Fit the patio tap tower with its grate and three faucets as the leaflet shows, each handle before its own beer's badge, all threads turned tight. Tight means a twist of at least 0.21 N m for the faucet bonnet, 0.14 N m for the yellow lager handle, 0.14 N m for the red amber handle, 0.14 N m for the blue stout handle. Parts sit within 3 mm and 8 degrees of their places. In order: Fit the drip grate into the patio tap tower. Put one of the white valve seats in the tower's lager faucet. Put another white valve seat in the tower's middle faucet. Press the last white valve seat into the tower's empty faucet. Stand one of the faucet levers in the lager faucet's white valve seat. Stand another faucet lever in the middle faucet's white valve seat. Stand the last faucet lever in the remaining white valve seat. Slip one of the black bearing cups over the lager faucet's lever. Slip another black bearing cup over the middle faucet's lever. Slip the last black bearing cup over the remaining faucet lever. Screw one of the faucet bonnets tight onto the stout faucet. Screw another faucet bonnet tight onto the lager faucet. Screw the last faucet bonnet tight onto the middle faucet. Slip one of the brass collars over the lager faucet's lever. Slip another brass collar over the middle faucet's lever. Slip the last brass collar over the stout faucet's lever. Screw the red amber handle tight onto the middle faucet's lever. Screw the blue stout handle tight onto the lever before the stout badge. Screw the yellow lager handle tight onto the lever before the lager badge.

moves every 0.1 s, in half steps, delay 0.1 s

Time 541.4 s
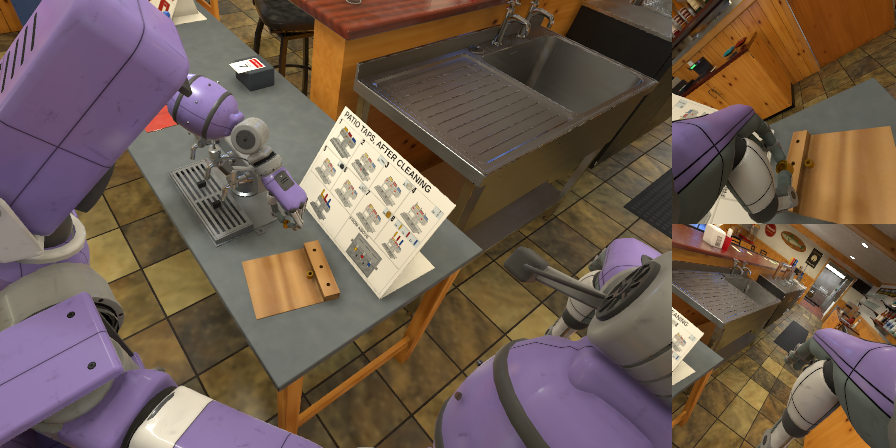C549 R572584302512597519568478570096t515488623i521606624m504606625r488607622e520606257 L489677407507600496417508555005t517467606i519441608m506456564r490458557e401608438

L436438582501440502500e392476499
L432442583501440502500e393500495
L428442585501436502500
L424450586501434502500e400520484
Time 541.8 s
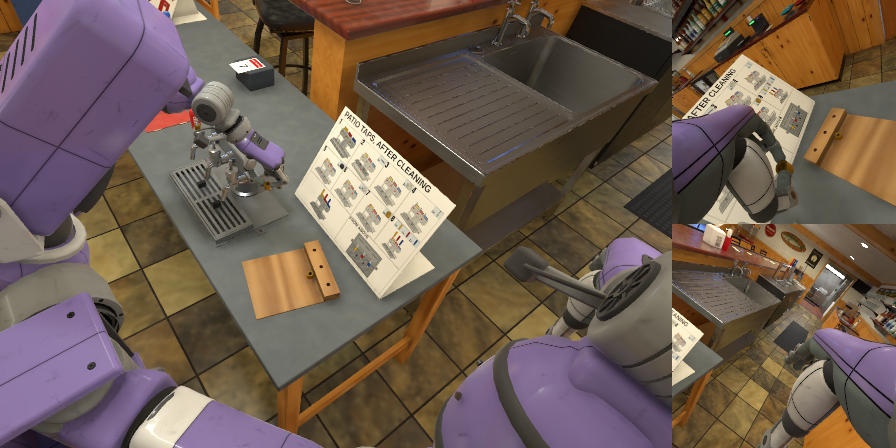C549 R572584302512597519568478570096t515488623i521606624m504606625r488607622e520606257 L475664424508600499402508516004t517467606i519441608m506455564r490458557e379601438

L420454585501432502500
L415462584501432504500
L411468581501430504500
L409476577501430504500
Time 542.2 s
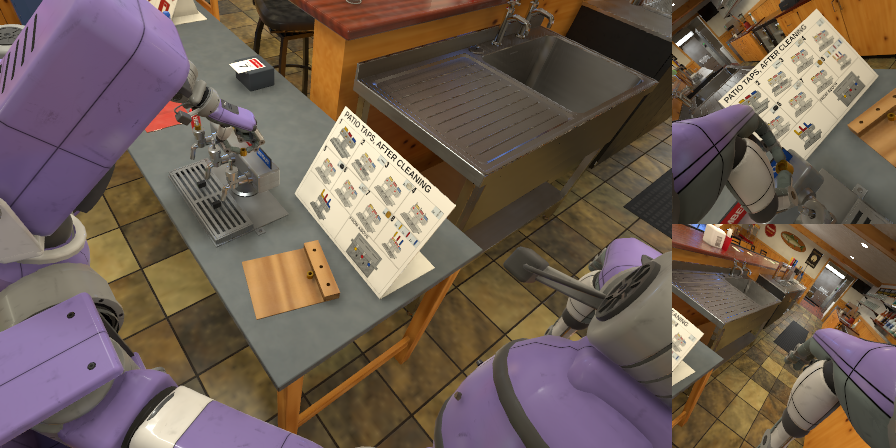C549 R572584302512597519568478570096t515488623i521606624m504606625r488607622e520606257 L458655441506600503405507468004t517467606i519441608m506455564r490458557e359606434

L406486574501430504500
L411496567501434504500
L434516547501452504500
L465532524501474504500
